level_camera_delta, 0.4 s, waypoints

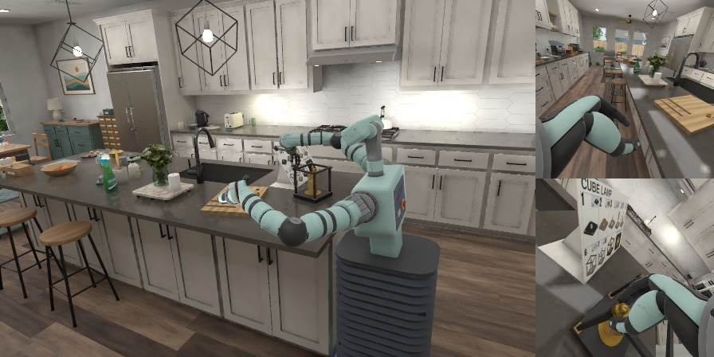R 128 584 1985, -1 100 0, 60 0 80, 25, tips 12 21 104, 20 58 105, 6 58 105. L -186 536 1349, 21 64 74, 96 0 -27, 13, tips 13 -21 104, 13 -58 106, 6 -37 62. Base. Camera 786, -2 31 95, 100 6 0

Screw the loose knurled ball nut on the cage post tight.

R501501500500438499501t500500500i500500500m500500500 L500500500500500500499t500501500i500501500m500500500 B500500500
